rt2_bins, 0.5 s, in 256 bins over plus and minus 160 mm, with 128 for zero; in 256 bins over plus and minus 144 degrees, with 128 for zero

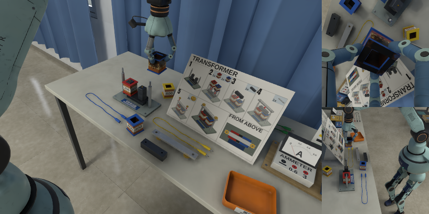R 539 -150 1102, 1 1 -100, 97 -23 1, 49, tips 0 -30 145, 30 15 145, -30 15 146. Base. Camera -102 -390 1423, 73 24 -63, 36 -93 5

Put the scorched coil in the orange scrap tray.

0 77 38 104 128 128 131 194 128 128 128 128 128 128 128 128 128 128 128 128
